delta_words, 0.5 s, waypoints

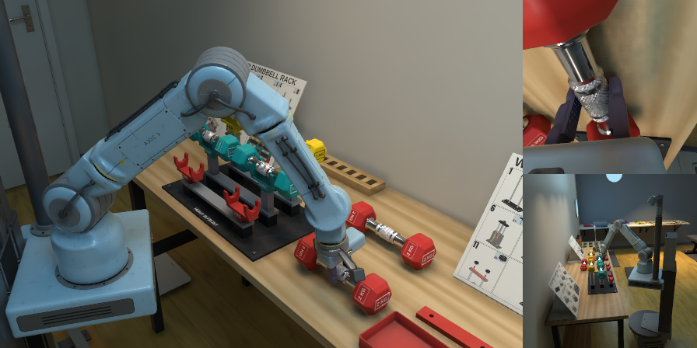R 146 713 852, 13 99 10, -79 17 -59, 31. Base. Camera 745, -1 47 88, 100 2 0

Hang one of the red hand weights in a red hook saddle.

R left 67 up 147 near 43 tipaway 0 close 30 B500500500
